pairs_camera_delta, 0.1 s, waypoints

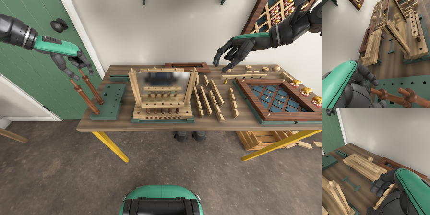R 221 -156 397, -53 67 52, -35 -73 58, 28, tips 14 25 124, 24 68 125, 6 68 125, -10 40 66, -22 39 59. L -293 -124 405, 1 56 83, -86 43 -27, 20, tips 15 -23 125, 16 -71 126, 6 -44 74, -10 -40 66, -21 -39 60. Base. Head 0 38. Camera 422, 0 -63 -78

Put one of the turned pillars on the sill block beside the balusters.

R: position x=+0 y=+0 z=+1 rotation rx=+0.1 ry=+0.8 rz=-0.1 grip=+1 thumb thumb_x=+0 thumb_y=-1 thumb_z=+0 index index_x=+0 index_y=+0 index_z=+0 middle middle_x=+0 middle_y=+0 middle_z=+0 ring ring_x=+0 ring_y=+0 ring_z=-1 little little_x=+0 little_y=+0 little_z=+0 | L: position x=+0 y=+4 z=+5 rotation rx=-0.1 ry=+0.1 rz=-0.7 grip=-1 thumb thumb_x=+0 thumb_y=-1 thumb_z=+0 index index_x=+0 index_y=+2 index_z=+0 middle middle_x=-1 middle_y=+0 middle_z=+0 ring ring_x=-1 ring_y=+0 ring_z=+0 little little_x=+0 little_y=+0 little_z=+0 | base forward=+0 left=+1 turn_left=+0.0 | head pan=+0.2 tilt=-0.1
